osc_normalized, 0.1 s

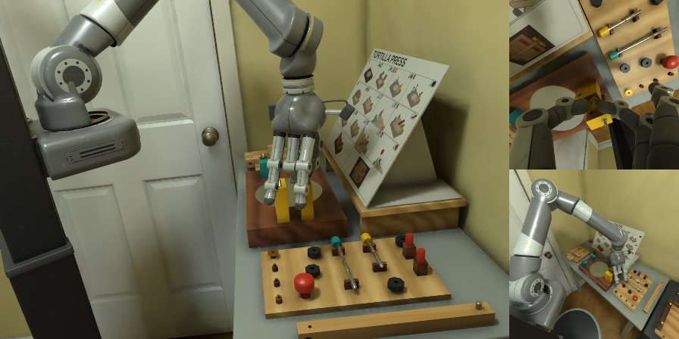R 389 -358 141, 0 0 -100, -90 -44 0, 12, tips 0 -20 158, 30 101 173, 0 16 160, -30 106 171. Base. Camera -100 -926 461, 51 78 -36, 81 -58 -11

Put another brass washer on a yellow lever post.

[0.001, 0.000, -0.007, 0.000, 0.000, 0.000, 1.00, 0.000, 0.000, 0.000, 0.000, 0.000, 0.000, 0.000, 0.000, 0.000, 0.000, 0.000, 0.000, 0.000, 0.000, 0.000]
